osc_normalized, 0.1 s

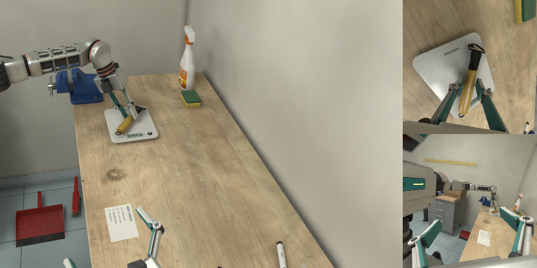R 449 -52 1149, -28 96 -7, 89 29 34, 144. L 616 676 929, 38 -19 -90, 74 -52 42, 34. Camera 417 -552 1753, 30 75 -58, 95 -31 9

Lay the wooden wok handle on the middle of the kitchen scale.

[0.000, 0.000, 0.000, 0.000, 0.000, 0.000, -1.00, 0.000, 0.000, 0.003, 0.000, 0.000, 0.000, 0.48]
